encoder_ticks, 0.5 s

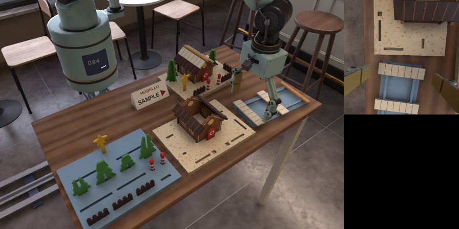R joints -21 50 87 0 43 -62, 851 323 59, 0 0 -100, -99 11 0, 164. Torso joints 152. Base. Camera 1289 -323 723, -59 40 -70, 57 82 -1
1804,2620,3035,2047,2536,1343,164,152,0,0,2048

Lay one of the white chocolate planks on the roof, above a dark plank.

1804,2626,3038,2047,2526,1342,164,152,0,0,2048
